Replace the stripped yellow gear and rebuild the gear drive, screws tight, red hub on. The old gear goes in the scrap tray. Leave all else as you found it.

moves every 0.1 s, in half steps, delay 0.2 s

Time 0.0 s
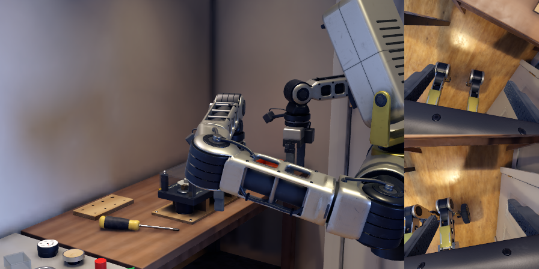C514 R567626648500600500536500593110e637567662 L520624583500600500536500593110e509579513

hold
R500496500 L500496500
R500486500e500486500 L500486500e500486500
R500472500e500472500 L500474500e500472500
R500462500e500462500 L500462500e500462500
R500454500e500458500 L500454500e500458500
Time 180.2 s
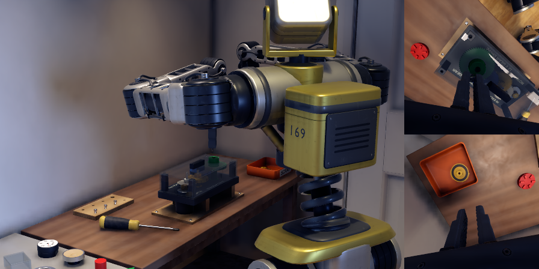C514 R540609734500600500432500427016e589557682 L517614672500600500508499400008e473570615

L533522506502468499500
L513528503500488500500
L502518501
L500506500
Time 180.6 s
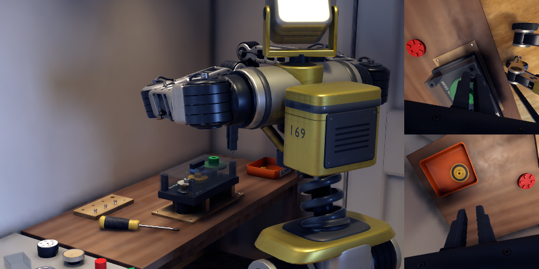C514 R540609734500600500432500427016e589557682 L526618673500600500535500406008e480572618

hold
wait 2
L500504500
L500510500
L499512498
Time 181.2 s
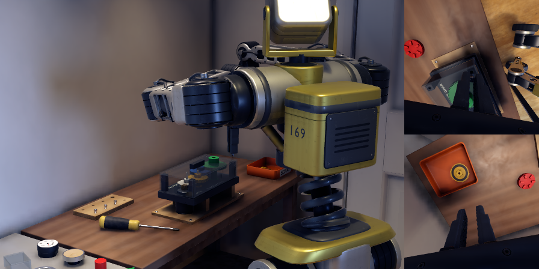C514 R540609734500600500432500427016e589557682 L526619673500600500535500406008e480572617

L499512498
L498510501
L498510501
L500512500
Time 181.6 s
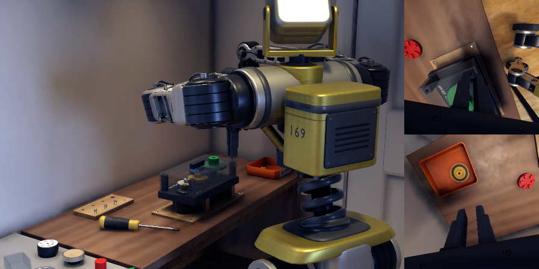C514 R540609734500600500432500427016e589557682 L525622673500600500535500406008e480574617

L500512500
L500508500
hold
hold
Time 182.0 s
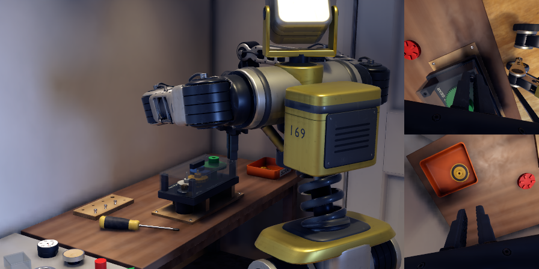C514 R540609734500600500432500427016e589557682 L525624673500600500535500406008e480575617

L500502500500550500500
L500502500500600500500
L500502500500616500500
L500502500500618500500
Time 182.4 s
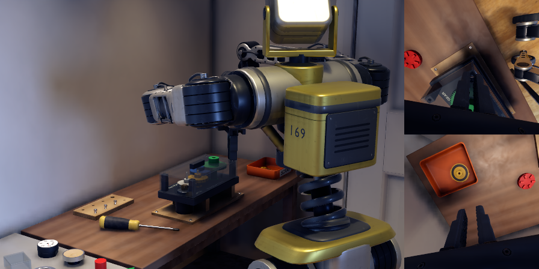C514 R540609734500600500432500427016e589557682 L525624673500600500499500400008e480574617

L500502500500618500500
L500502500500618500500
L499502498500618500500
L499502498500618500500
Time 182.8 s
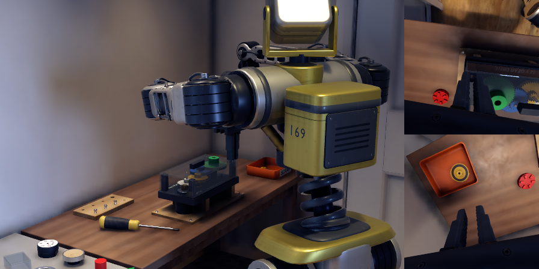C514 R540609734500600500432500427016e589557682 L526624673500600500421500439008e479571617

L499502498500618500500
L499502498500618500500
L499502498500618500500
L499502498500618500500
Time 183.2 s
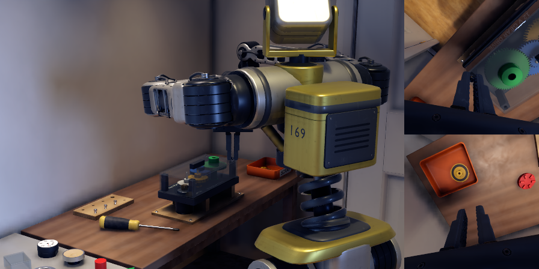C514 R540609734500600500432500427016e589557682 L526624673500600500403500523008e479569618

L499502498500618500500
L499502498501616502500
L499502498501616502500
L499502498498618501500
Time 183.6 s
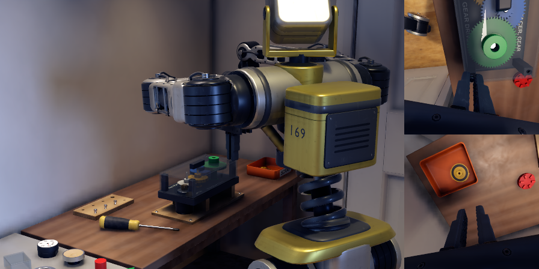C514 R540609734500600500432500427016e589557682 L526624673500600500457500590008e479568618

L498502499498620501500
L498502499500618500500
L498502499500618500500
L498502499501618502500
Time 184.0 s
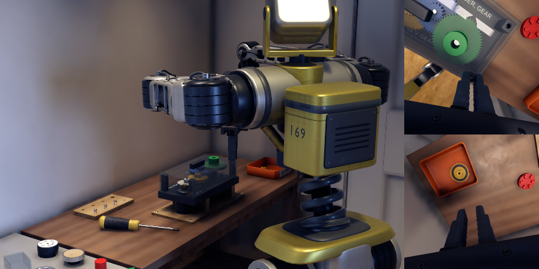C514 R540609734500600500432500427016e589557682 L526624673500600500544500590008e479566618

L498502499501618502500
L498502499500618500500
L498502501500618500500
L498502501501610502500
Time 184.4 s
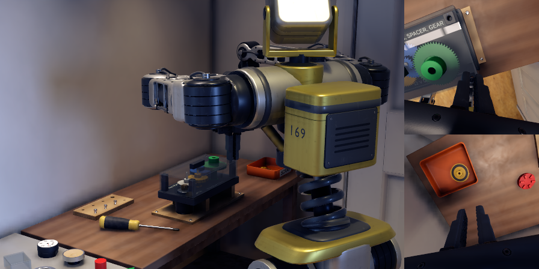C514 R540609734500600500432500427016e589557682 L526624673500600501598499522008e479566618

L498502501501568502500
hold
hold
hold
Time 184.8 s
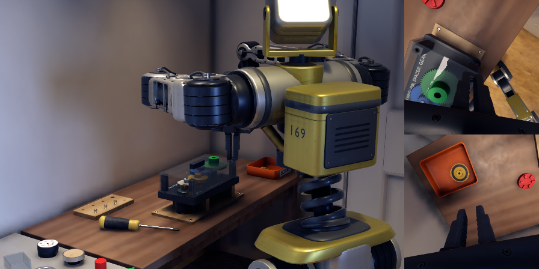C514 R540609734500600500432500427016e589557682 L526624673500600501595500469008e479565618

L500502500498500501510
L500502500498500501508
hold
hold
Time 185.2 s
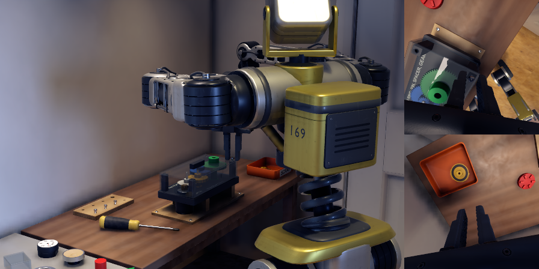C514 R540609734500600500432500427016e589557682 L526624673500600500595500469017e479565618

hold
hold
L500484500
L496468499500494500500
L473466493502470499500
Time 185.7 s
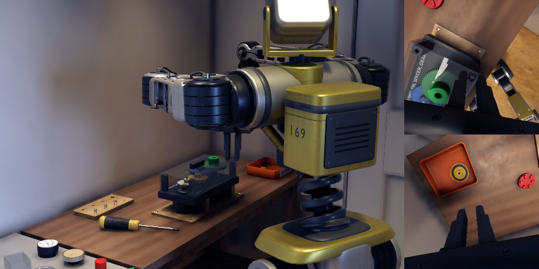C514 R540609734500600500432500427016e589557682 L525623673500600500595500469016e479564618

L446476483500442500503e453494477
L420484478500418500500e437502465
L406494475500400500500e430504456
L400500473500394500500e431502452
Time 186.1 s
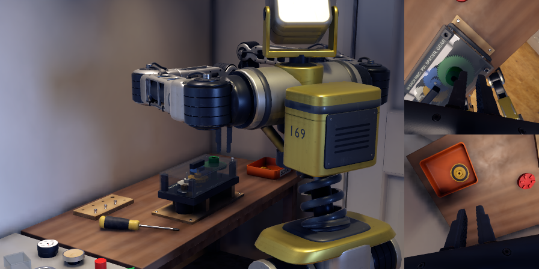C514 R540609734500600500432500427016e589557682 L514617670500600500600500509016e469563613

L399504471500392500500e434502447
L399504471500392500500
L399508471500392500500
L400516473498392501500
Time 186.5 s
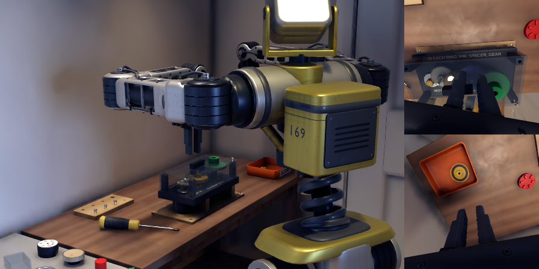C514 R540609734500600500432500427016e589557682 L492618664500600501562500579019e455563602

L400526473498392501500
L400538473500392500500
L399546471500392500500
L399550471500394500500
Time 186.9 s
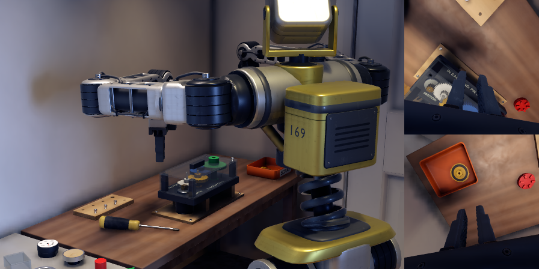C514 R540609734500600500432500427016e589557682 L470623658500600500484500599019e445566590

L404548474500398500500
L420546478500412500500
L442542484501434502500
L466540490501464502500
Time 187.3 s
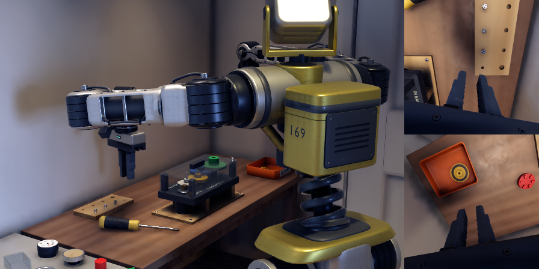C514 R540609734500600500432500427016e589557682 L449634652501600500420501560019e441571581

L487536497
L498522499
L500506500500500500500
hold
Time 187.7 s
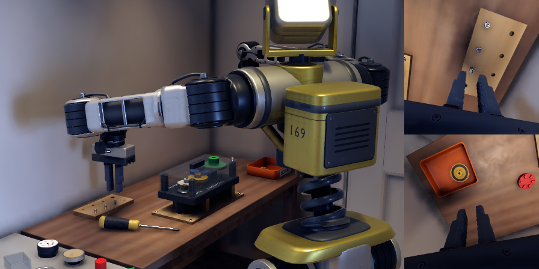C514 R540609734500600500432500427016e589557682 L444641651500600500412500547019e441574580

hold
L502500501
hold
hold
L502500501
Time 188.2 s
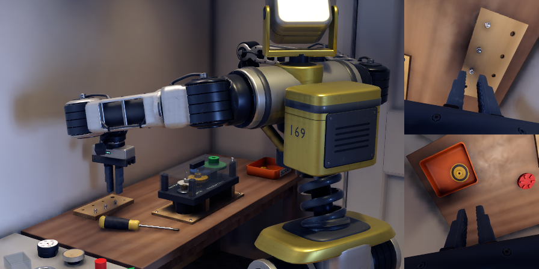C514 R540609734500600500432500427016e589557682 L445641651500600500411500546019e441574580

hold
hold
hold
L498514501
L498528501
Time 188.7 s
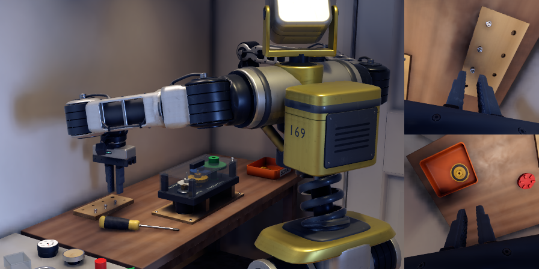C514 R540609734500600500432500427016e589557682 L445641651500600500411500546019e441574580

L500536500
L498532501
L498518501
L500506500
